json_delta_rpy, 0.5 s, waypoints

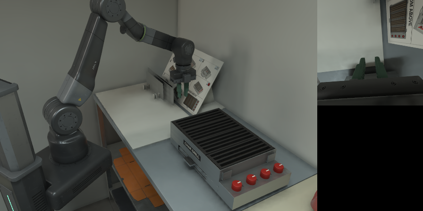R 543 -248 1009, 0 -1 -100, 84 -54 0, 22. Base. Camera -492 -814 1603, 72 49 -48, 55 -83 -2

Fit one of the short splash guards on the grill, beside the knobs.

{"arm": {"position": {"x": 110.4, "y": 124.7, "z": -5.8}, "rotation": {"roll": 0.5, "pitch": 0.0, "yaw": 3.6}}}
